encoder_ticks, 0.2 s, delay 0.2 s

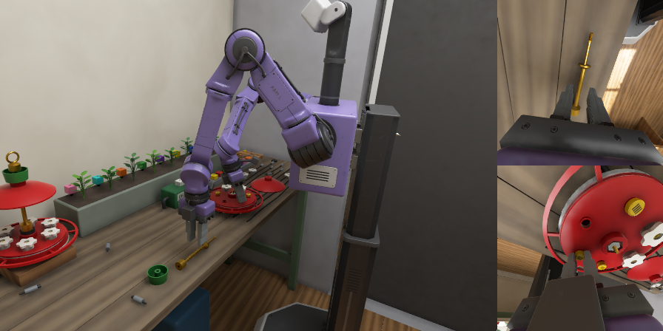R joints 109 0 59 101 -35 -81 72, 319 29 866, -25 -18 -95, 57 -82 0, 16. L joints 149 10 -14 132 1 -17 69, 354 331 861, 0 0 -100, -98 20 0, 28. Torso joints 741. Base. Camera -5 1071 1381, 26 -91 -33, -95 -30 5
3293,2046,2719,3198,1650,1127,2867,16,3739,2158,1890,3554,2061,1852,2835,28,741,0,0,2048

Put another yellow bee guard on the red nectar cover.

3290,2048,2719,3196,1652,1127,2862,31,3740,2158,1890,3554,2061,1852,2835,28,741,0,0,2048
